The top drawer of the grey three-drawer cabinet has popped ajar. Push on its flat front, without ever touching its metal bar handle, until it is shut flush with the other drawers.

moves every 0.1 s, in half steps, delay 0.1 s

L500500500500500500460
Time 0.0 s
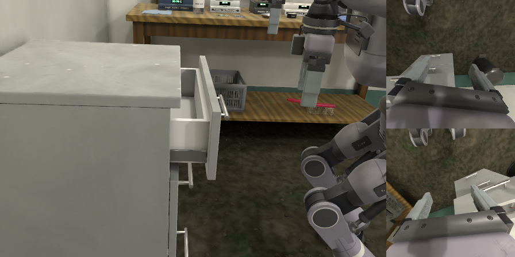C525 R560537526500600499479499402094e591498589 L559555422500600499480499402094e621511387

L495504505501500504460
L489510511501498511460
L478520519501496517500
L470528525501494525460
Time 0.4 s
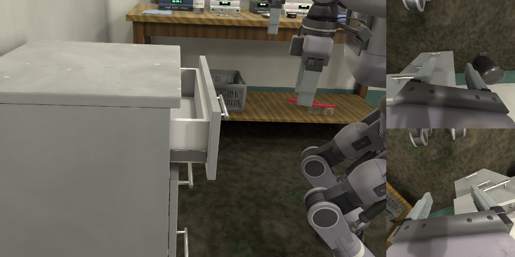C525 R560537526499600499479499402094e591498589 L557558424493600500481499402054e622510387

L462534531502492532460
L457536534504492537460
L453540535504492537460
L453538535504492538500
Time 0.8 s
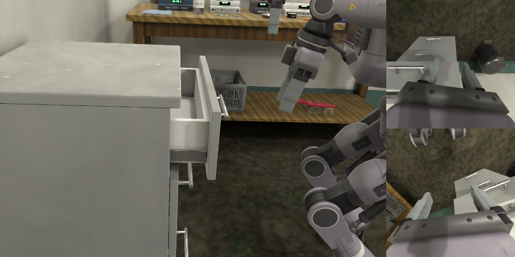C525 R560537526499600499479499402094e591498589 L548565431469595501488496401034e623510387

L451538534504492538466
L452536532504492538500
L450538530504492538500
L449538527504492538500
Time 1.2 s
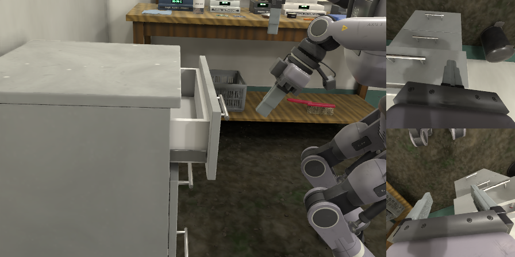C525 R560537526499600499479499402094e591498589 L537574438443582500494496400000e619515387

L448536523504492538500
L445534518504490538500
L446532514502490536500
L452530509503492534500
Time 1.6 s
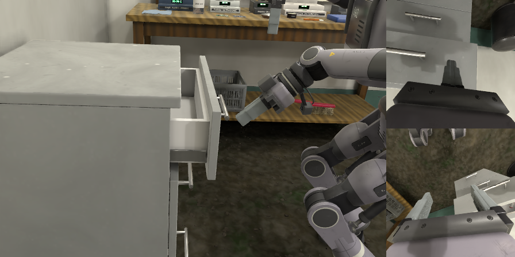C525 R560537526499600499479499402094e591498589 L526581443423564498501499400000e613528389

L459524505502494530500
L468516502500496521500
L482510499501498513500
hold
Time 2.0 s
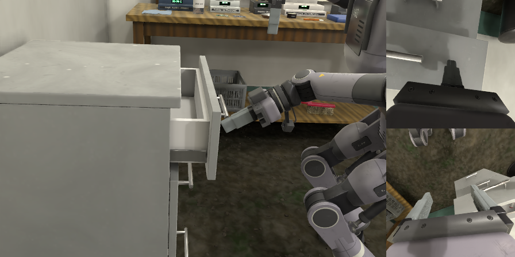C525 R560537526499600499479499402094e591498589 L519585444414551497504500400000e611537391

hold
hold
L488498499
L478498498
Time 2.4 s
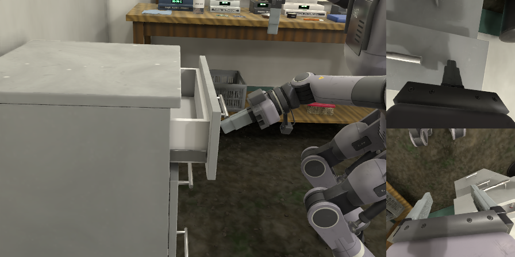C525 R560537526499600499479499402094e591498589 L519585443414550497504500400000e610537392

L469500498
L467500499
L461498498
L457498498
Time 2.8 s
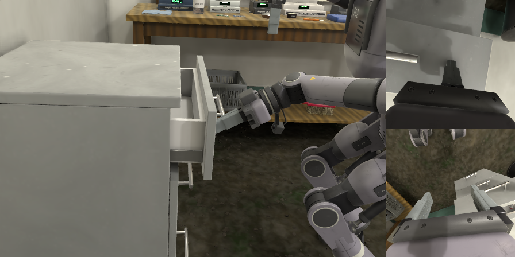C525 R560537526499600499479499402094e591498589 L512585443414550497504500400000e608541394

L457498498
L457500498
L457500496
L459500497
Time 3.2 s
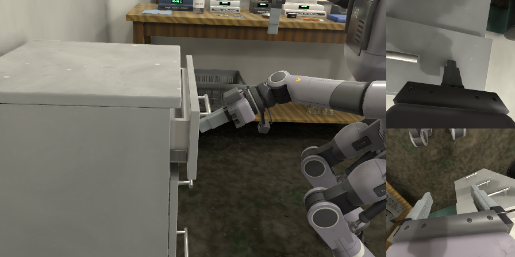C525 R560537526499600499479499402094e591498589 L503585443414550497504500400000e603545397

L463500498
L467500499
L473500499
L480502498
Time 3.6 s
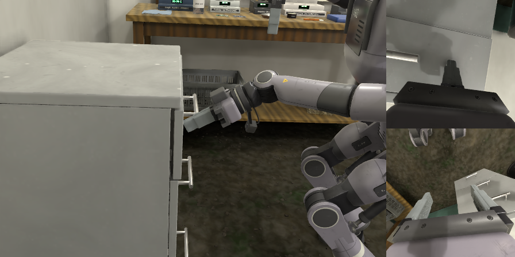C525 R560537526499600499479499402094e591498589 L495585442414550497504500400000e600548400

L485500500
L485500500
hold
L484500500
hold
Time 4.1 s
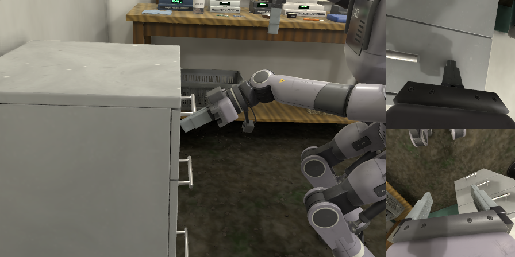C525 R561537526499600499479499402094e591498589 L495585442414551496504500400000e599548401

hold
L508500500
L532498503e517482482
L563496503
L580486504500500500540
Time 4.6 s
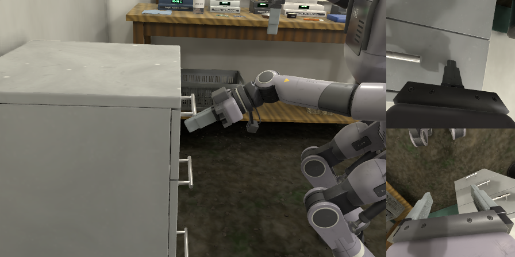C525 R560537526500600499479499402094e591498589 L502584443414550497504500400000e603545397

L582482504500500500540
L580474504500500500540
L570468503500500500540
L561466505500500500540
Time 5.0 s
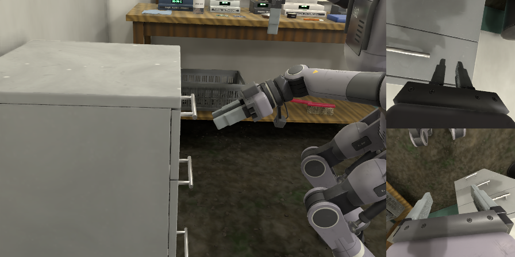C525 R560537526500600499479499402094e591498589 L518579443413550497504500400040e610535391

L545470502498500499540
L531478502498500499527
L516488500500500500500
hold
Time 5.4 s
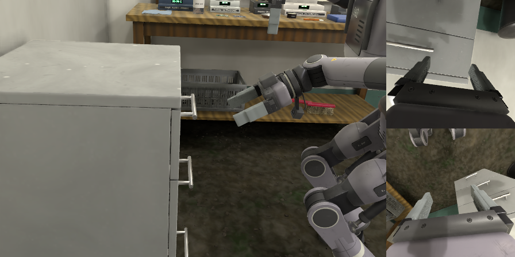C525 R560537526500600499479499402094e591498589 L525574444413550496504500400094e613528389

hold
hold
hold
hold
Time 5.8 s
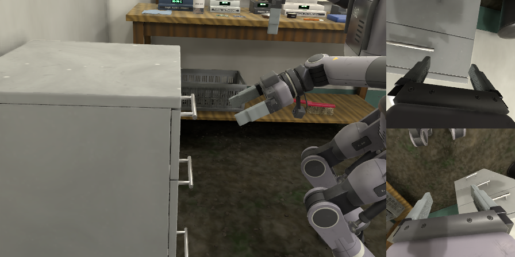C525 R560537526500600499479499402094e591498589 L525574444413550496504500400094e614528389

hold
hold
hold
hold
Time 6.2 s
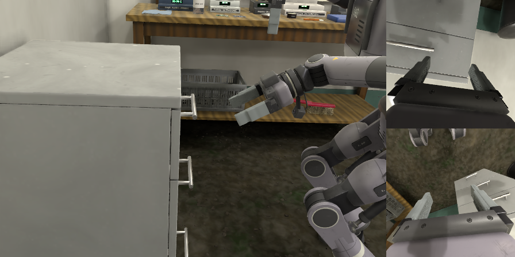C525 R560537526499600499479499402094e591498589 L525574444413550496504500400094e613528389

done
